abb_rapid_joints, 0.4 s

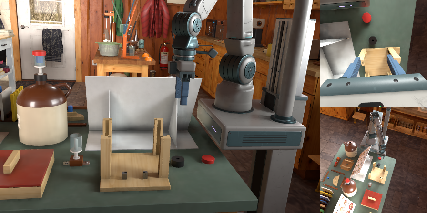R joints -31 5 10 130 -1 46 40, 322 223 236, 0 0 -100, -2 100 0, 66. Torso joints 509. Base. Camera 523 1143 487, -14 -95 -29, -99 13 5
MoveAbsJ [-30.8,4.5,9.9,129.7,-1.2,46.0,40.4], vmax, fine, tool0;
g_MoveTo 66.1;
Set_torso [509.3];
Set_base [0.0,0.0,0.0];

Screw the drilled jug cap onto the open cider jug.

MoveAbsJ [-33.2,19.3,8.4,136.6,-6.9,24.7,44.9], vmax, fine, tool0;
